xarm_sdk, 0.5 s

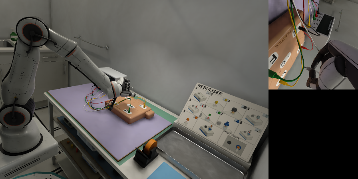R 694 -127 971, 90 -27 -34, 28 96 -2, 0, tips 25 50 155, 27 76 157, 9 63 92, -15 60 82, -31 59 75. Base. Camera -98 -721 1424, 74 54 -39, 64 -75 16
arm.set_servo_cartesian([693.9, -127.5, 971.0, -176.3, 70.2, 167.3])
arm.set_gripper_position(0)
arm.move_thumb(24.8, 50.1, 154.6)
arm.move_index(26.8, 75.7, 157.3)
arm.move_middle(9.2, 63.2, 92.0)
arm.move_ring(-14.5, 60.3, 82.1)
arm.move_little(-30.6, 58.8, 74.5)
base.move(0.0, 0.0, 0.0)

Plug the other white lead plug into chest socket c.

arm.set_servo_cartesian([699.8, -122.3, 969.6, -180.3, 71.8, 161.9])
arm.set_gripper_position(2)
arm.move_thumb(24.8, 53.1, 153.6)
arm.move_index(27.1, 71.9, 155.1)
arm.move_middle(9.2, 62.7, 94.0)
arm.move_ring(-14.5, 59.3, 83.6)
arm.move_little(-30.1, 57.8, 76.0)
base.move(0.1, 0.1, 0.0)
